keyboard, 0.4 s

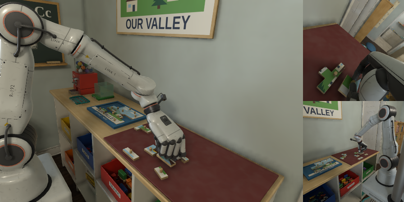R 90 449 608, 0 100 1, 73 0 -69, 0, tips 25 51 154, 26 80 156, 9 62 93, -14 59 83, -30 58 75. Base. Camera 479, 2 33 94, 100 -5 0

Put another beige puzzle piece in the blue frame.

> a8 r23 w14 q7
